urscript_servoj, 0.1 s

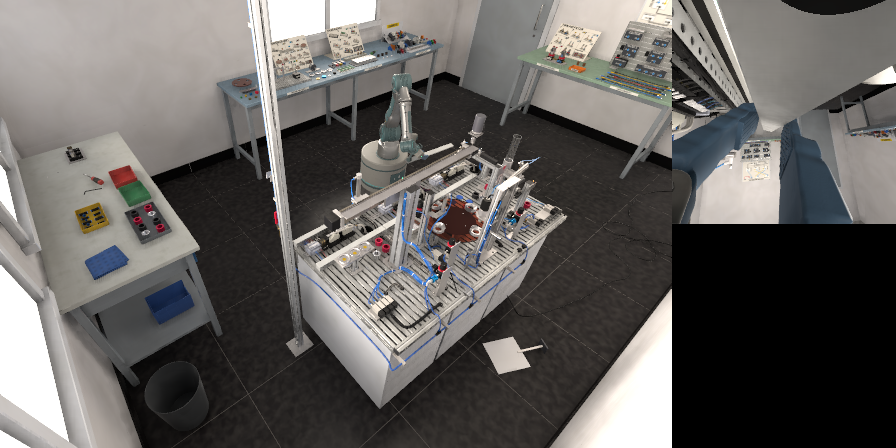R joints 28 11 133 40 80 -131, 316 26 907, -16 80 -58, -95 3 30, 30. Torso joints 16. Base. Camera 1665 -1705 2240, -58 44 -68, 60 80 0
servoj([0.4856, 0.1850, 2.3297, 0.6940, 1.3946, -2.2829])
rq_move(171)
set_torso([0.016])
set_base([0.000, 0.000, 0.0000])

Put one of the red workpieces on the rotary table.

servoj([0.4733, 0.3042, 2.2953, 0.7396, 1.3944, -2.3923])
rq_move(220)
